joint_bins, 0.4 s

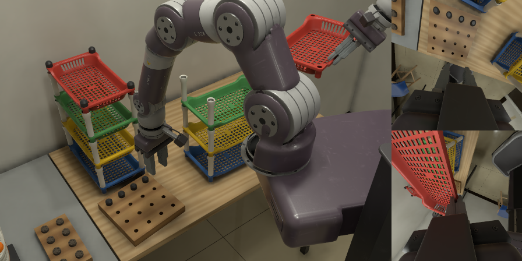R joints 4 -1 40 109 59 43 -9, 390 -78 462, 14 58 -80, -64 -57 -52, 5. L joints 37 30 66 63 1 20 -1, 352 405 205, 1 0 -100, 60 -80 1, 34. Torso joints 945. Base. Camera -505 432 1037, 76 -12 -64, -17 -98 -2

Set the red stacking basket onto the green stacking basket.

103 141 132 115 152 110 138 0 120 160 118 103 125 124 134 92 128 128 128 128
